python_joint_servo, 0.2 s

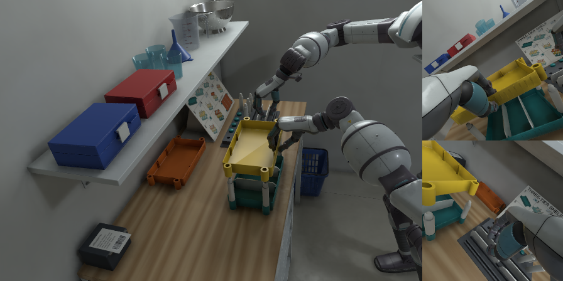R joints 76 69 -57 124 46 -69 55, 658 -310 151, 1 0 -100, 100 0 1, 14, tips 21 41 153, 34 75 154, 9 75 155. L joints 79 43 -67 130 12 -74 65, 676 22 196, 40 -12 -91, -88 23 -42, 0, tips 22 -47 153, 34 -65 155, 10 -67 155. Torso joints 451. Base. Camera 870 963 883, 4 -83 -55, -99 3 -12
right.servo_j([1.322, 1.211, -1.001, 2.162, 0.803, -1.210, 0.959])
right.gripper.move(0.014)
right.move_thumb(0.021, 0.041, 0.153)
right.move_index(0.034, 0.075, 0.154)
right.move_middle(0.009, 0.075, 0.155)
left.servo_j([1.375, 0.751, -1.165, 2.270, 0.213, -1.290, 1.138])
left.gripper.move(0.000)
left.move_thumb(0.022, -0.047, 0.153)
left.move_index(0.034, -0.065, 0.155)
left.move_middle(0.010, -0.067, 0.155)
torso.move(0.451)
base.move(0.000, 0.000, 0.000)

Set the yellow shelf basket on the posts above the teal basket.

right.servo_j([1.321, 1.211, -1.001, 2.163, 0.802, -1.209, 0.960])
right.gripper.move(0.013)
right.move_thumb(0.021, 0.041, 0.154)
left.servo_j([1.371, 0.741, -1.182, 2.266, 0.184, -1.292, 1.148])
left.move_thumb(0.025, -0.065, 0.147)
left.move_index(0.031, -0.057, 0.152)
left.move_middle(0.008, -0.056, 0.149)
